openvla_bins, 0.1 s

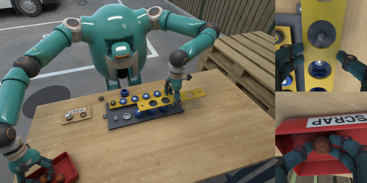R -362 334 565, 24 84 48, 80 -45 40, 23, tips 0 -20 145, 12 21 147, -12 19 146. L 173 34 748, 6 70 71, 25 68 -69, 52, tips 0 34 145, 12 -35 146, -12 -35 146. Base. Camera 1493, -5 -71 -70

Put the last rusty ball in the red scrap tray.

128 128 128 128 128 128 52 128 127 128 128 129 128 128 129 128 128 128 128 128 128 128 74 128 128 128 128 128 128 128 128 128 128 128 128
